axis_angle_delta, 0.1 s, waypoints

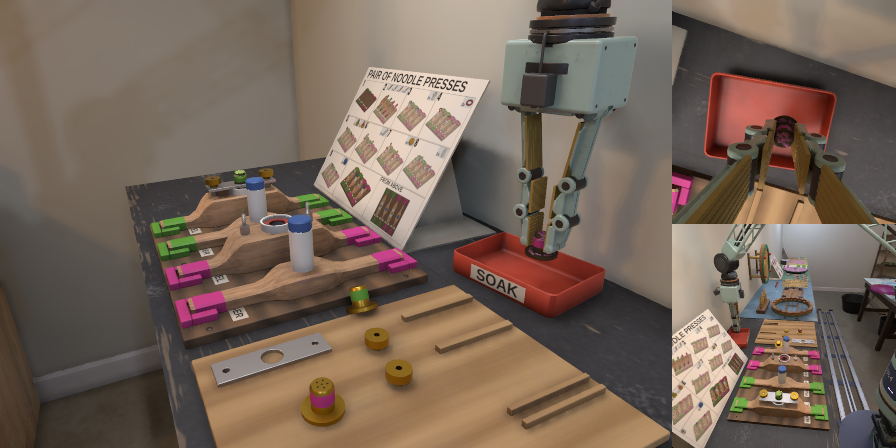R 895 -274 72, 0 0 -100, 18 -98 0, 22. Camera 398 -697 329, 38 85 -37, 90 -42 -3

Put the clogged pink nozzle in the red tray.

position: -0.4 -0.9 -2.0; rotation: -0.05 0.15 -0.99 0.2; gripper: 1.4
